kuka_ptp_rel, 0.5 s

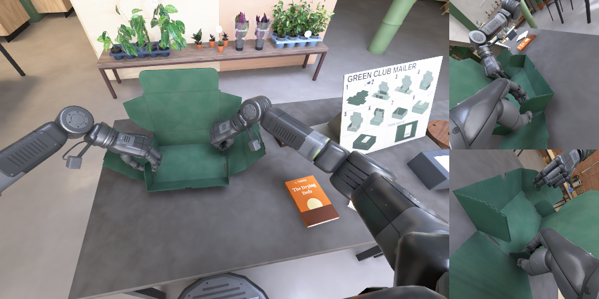R joints 55 26 -55 76 73 -63 -57, 558 -91 31, 24 -7 -97, 8 100 -6, 0, tips 14 37 124, 18 49 125, 6 48 125, -10 43 54, -22 42 50. L joints 65 44 -70 82 109 -67 -69, 482 158 75, 2 -9 -100, 9 99 -9, 21, tips 15 -31 123, 23 -66 124, 6 -67 124, -10 -40 65, -21 -39 58. Torso joints 290. Base. Head -10 48. Camera 88 -12 596, 63 -12 -77, -17 -98 1

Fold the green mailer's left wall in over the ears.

R: PTP_REL {A1 0.15, A2 -0.16, A3 -0.04, A4 -0.27, A5 0.01, A6 -0.31, A7 0.37}
R: SET_thumb({thumb_x -1.0, thumb_y -0.9, thumb_z 0.4})
R: SET_middle({middle_x -0.1, middle_y -1.7, middle_z -1.6})
L: GRIP(27.5)
L: SET_thumb({thumb_x -0.1, thumb_y 4.6, thumb_z 1.2})
L: SET_index({index_x 0.5, index_y -2.1, index_z 1.2})
L: SET_middle({middle_x 0.0, middle_y -0.9, middle_z 1.2})
L: SET_ring({ring_x 0.4, ring_y 0.1, ring_z 1.3})
L: SET_little({little_x -0.2, little_y -0.3, little_z 2.1})
